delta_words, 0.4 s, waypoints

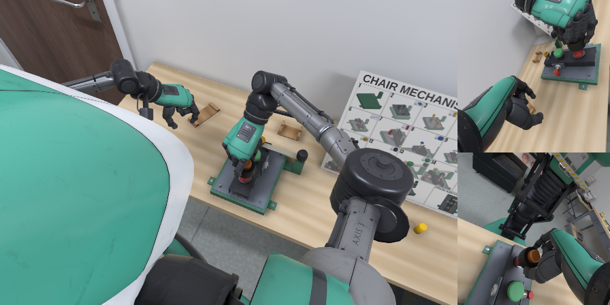R 36 713 418, -1 100 1, -57 0 -82, 28, tips 16 17 124, 15 75 125, 6 45 63, -10 43 56, -22 42 51. L -130 701 549, 0 100 0, -93 0 -36, 21, tips 15 -21 124, 15 -72 125, 6 -44 75, -10 -40 66, -21 -39 60. Base. Camera 1664, -1 84 54, 100 1 0

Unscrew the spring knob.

R left 1 up 2 near 1 ccw 30 close 15t500517496i502482496m500500500r500499500l501500500 L right 0 open 1t500500500i500500500m500500500r500499499l500500499 B500500500
